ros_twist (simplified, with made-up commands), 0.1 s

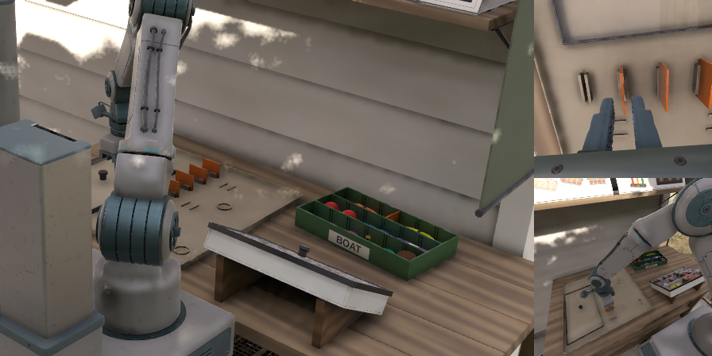R 388 346 81, 0 0 -100, 100 1 0, 17. Base. Camera -867 -868 895, 76 51 -41, 58 -81 7

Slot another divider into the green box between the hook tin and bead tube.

twist: {linear: {x: 0.000, y: -0.002, z: -0.078}, angular: {x: 0.00, y: 0.00, z: 0.00}}
gripper: {position: 0.017}
cmd_vel: {linear: {x: 0.000, y: 0.000}, angular: {z: 0.00}}
